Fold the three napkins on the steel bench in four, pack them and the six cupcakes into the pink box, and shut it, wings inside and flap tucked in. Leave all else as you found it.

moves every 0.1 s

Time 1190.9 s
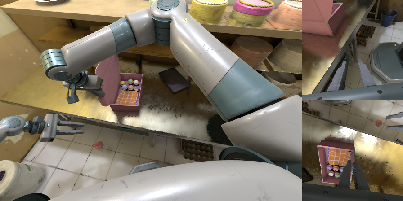C555 R437614339502594534400500504011e515533344 L403658311567570524534500406033e339572220 E488554

hold
hold
R501499499500500500503
hold
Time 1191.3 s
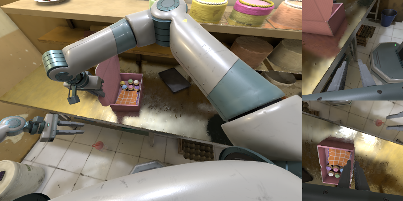C555 R437615339502594534400500504014e515533344 L403658311567570524534500406033e339572220 E488554

R501499499500500500497
R501499499500500501497
hold
hold
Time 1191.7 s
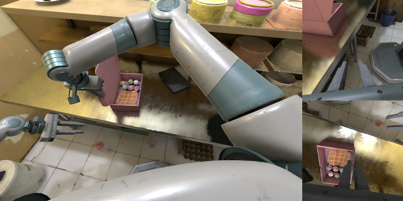C555 R437615339501594534400500504011e515533344 L403658311567570524534500406033e339572220 E488554

R501499499500500500500
hold
hold
hold
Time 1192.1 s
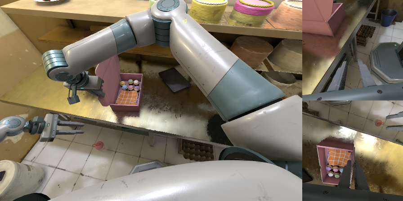C555 R437615339501594534400500504011e515533344 L403658311567570524534500406033e339572220 E488554

R502499499500500500503
hold
R502499500500500500497
R503498500
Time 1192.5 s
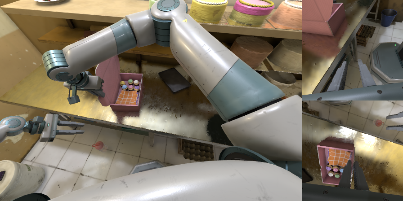C555 R437615340501594534400500504009e515533344 L403658311567570524534500406033e339572220 E488554

hold
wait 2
R501499499
R501499499500500500503
R501499499500500500503
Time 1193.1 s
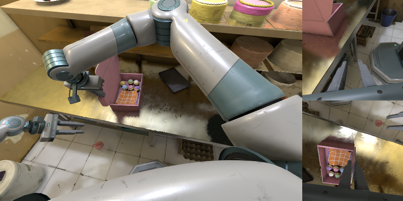C555 R438614340501594534400500504010e516533344 L403658311567570524534500406033e339572220 E488554

R501499499500500500503
R501499499500500500497
hold
hold
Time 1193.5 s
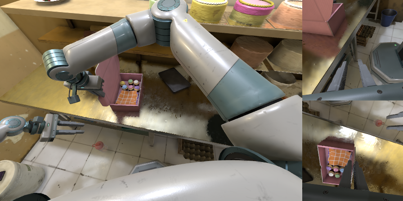C555 R438614340502594534400500504008e516533344 L403658311567570524534500406033e339572220 E488554

R503499499500496500500
R504499499500492500500
R505499499500487501500
R505499500500484501500e513496505
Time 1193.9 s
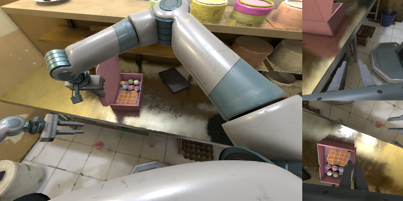C555 R438614340499594534400500496008e518533345 L403658311567570524534500406033e339572220 E488554

R506499500500482500500e515497506
R507499500500481500500
R507499500500480500500
R507499501500479500497
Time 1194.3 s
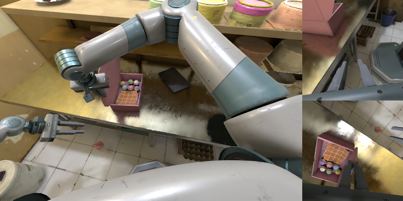C555 R440615340491594533403500475009e524532347 L403658311567570524534500406033e339572220 E488554

R507499501500479500500
R506499502500479500500
R506499502500479500505
R506499502500479500500
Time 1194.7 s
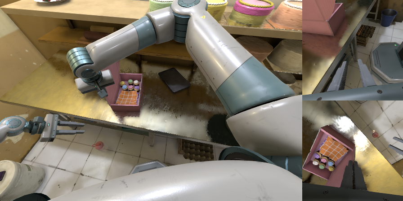C555 R441615340484594530412500452006e530533350 L403658311567570524534500406033e339572220 E488554

R506499503500479500500e519501505
R506499502500478500500e520501505
R505499503500479500500e518500504
R505499503500480500500
